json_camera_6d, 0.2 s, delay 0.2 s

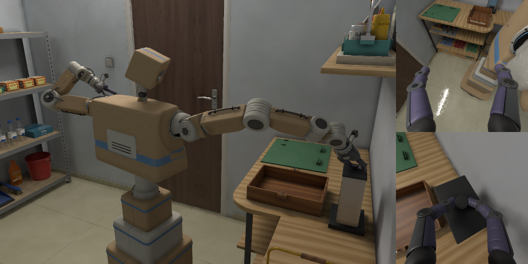R 608 132 1212, 59 53 61, 58 25 -78, 18, tips 0 -18 145, 0 17 145. L -446 -178 1748, 80 60 5, -13 26 -96, 126, tips 0 75 146, 0 -74 147. Base. Camera 1554, -1 -95 -33
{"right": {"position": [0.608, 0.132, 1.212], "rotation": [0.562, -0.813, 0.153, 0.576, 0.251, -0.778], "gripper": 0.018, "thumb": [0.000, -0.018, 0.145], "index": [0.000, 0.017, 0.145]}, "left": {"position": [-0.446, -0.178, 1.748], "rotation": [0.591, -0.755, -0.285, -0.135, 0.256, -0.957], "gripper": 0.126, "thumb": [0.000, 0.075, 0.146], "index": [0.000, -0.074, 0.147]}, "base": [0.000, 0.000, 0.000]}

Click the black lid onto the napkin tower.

{"right": {"position": [0.606, 0.147, 1.218], "rotation": [0.572, -0.805, 0.156, 0.575, 0.258, -0.776], "gripper": 0.004, "thumb": [0.000, 0.006, 0.133], "index": [0.000, -0.020, 0.126]}, "left": {"position": [-0.446, -0.178, 1.748], "rotation": [0.592, -0.754, -0.285, -0.134, 0.256, -0.957], "gripper": 0.126, "thumb": [0.000, 0.075, 0.146], "index": [0.000, -0.074, 0.147]}, "base": [0.000, 0.000, 0.000]}
